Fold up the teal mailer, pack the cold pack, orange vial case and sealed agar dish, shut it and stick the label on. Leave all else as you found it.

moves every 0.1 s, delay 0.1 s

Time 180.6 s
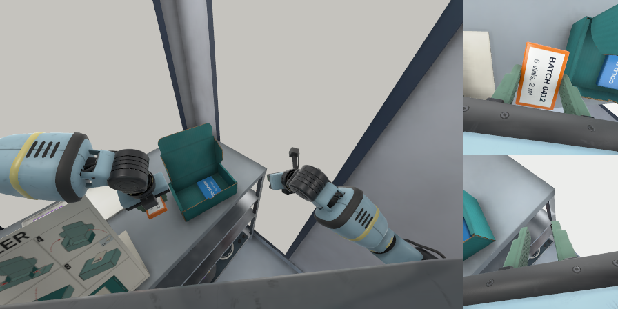C542 R538623356485571569598500521032e604608274 L441618325485597521583500556054e385536290 E495542

L540508531e541507528
L533509536500501500500
L521505537
L510505531
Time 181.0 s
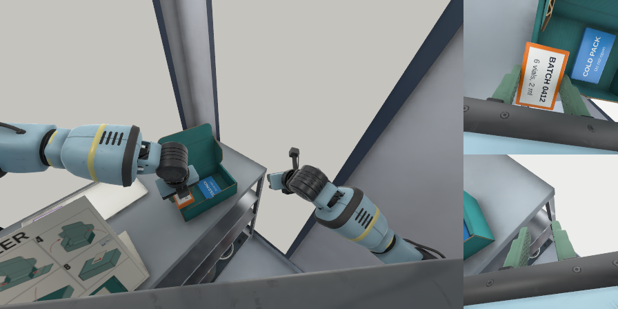C542 R538623356485571569598500521032e604608274 L457621339485597521583501556054e401540300 E495542

L503502519
hold
L500500500
hold
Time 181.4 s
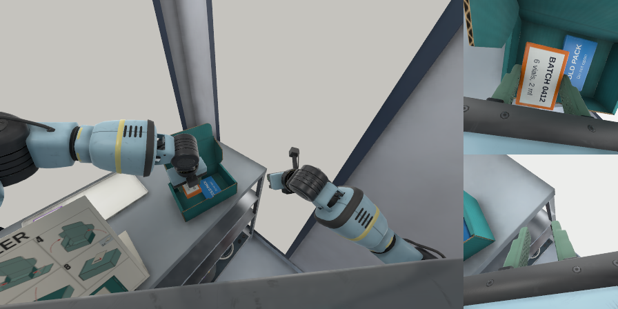C542 R538623356485571569598500521032e604609274 L459622345486597521583500556054e403541301 E495542

L499502500
L499509501
L498518502
L499528502e505514503
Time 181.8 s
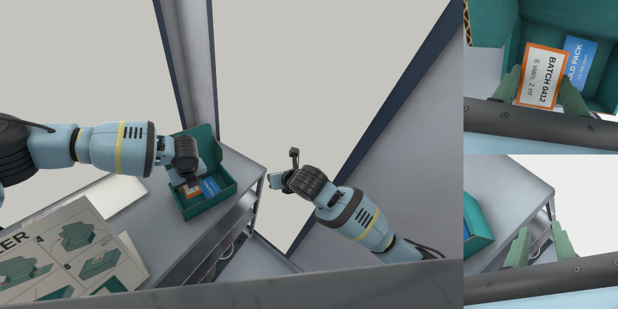C542 R538623356485571569598500521032e604609274 L459625346486597521583500556054e404544301 E495542

L499534502e507517503
L500534501e506519502
L500530500e505518501
L499526499e505515501
